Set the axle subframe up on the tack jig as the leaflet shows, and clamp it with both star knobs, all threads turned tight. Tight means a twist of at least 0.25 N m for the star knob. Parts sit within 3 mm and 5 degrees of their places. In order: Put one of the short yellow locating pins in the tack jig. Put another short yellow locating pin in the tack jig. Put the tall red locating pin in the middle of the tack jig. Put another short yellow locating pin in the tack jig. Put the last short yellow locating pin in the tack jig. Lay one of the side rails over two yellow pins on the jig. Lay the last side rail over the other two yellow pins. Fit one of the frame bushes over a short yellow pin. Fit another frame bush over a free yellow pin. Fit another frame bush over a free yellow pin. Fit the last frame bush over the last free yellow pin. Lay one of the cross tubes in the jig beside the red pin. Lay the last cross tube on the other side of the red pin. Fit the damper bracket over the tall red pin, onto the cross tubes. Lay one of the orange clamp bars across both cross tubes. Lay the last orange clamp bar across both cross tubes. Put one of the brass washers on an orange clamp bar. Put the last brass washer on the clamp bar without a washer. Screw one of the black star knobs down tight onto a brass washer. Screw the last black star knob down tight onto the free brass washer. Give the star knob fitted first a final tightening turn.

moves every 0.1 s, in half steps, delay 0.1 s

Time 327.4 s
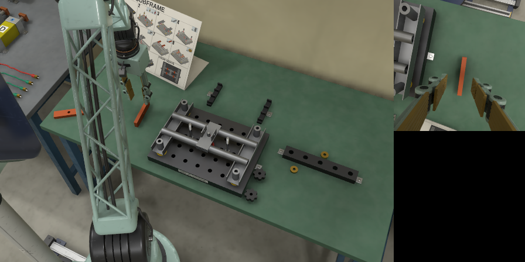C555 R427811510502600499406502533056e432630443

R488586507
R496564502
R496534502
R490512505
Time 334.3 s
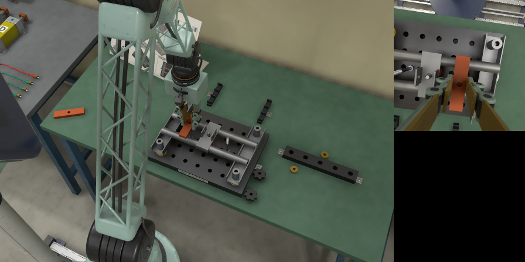C555 R478808477500600500410500543029e462619423

R500524500
R500518500
R500512500
hold
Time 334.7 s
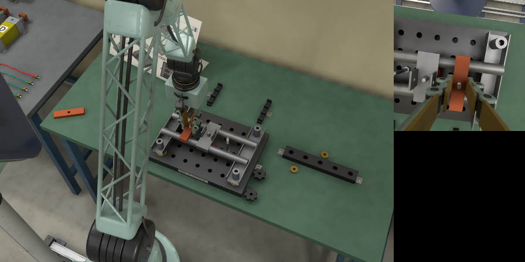C555 R478814477500600499410500543029e464623429

hold
hold
R500502500500500500512
hold
hold
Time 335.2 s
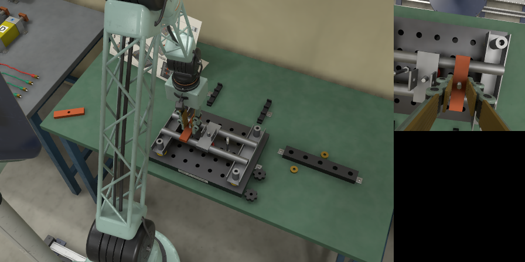C555 R478814477500600499410500543029e464623429

hold
hold
hold
R500478500
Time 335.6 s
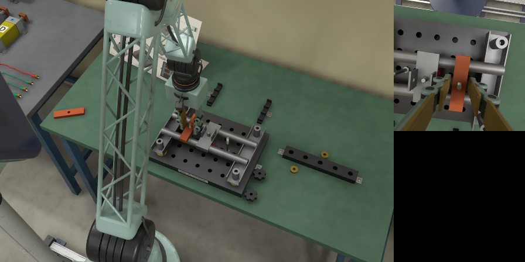C555 R478814477500600499410500543041e464623429

R494456502
R474436506500506500500
R451436515500512500513
R423454521500516500500
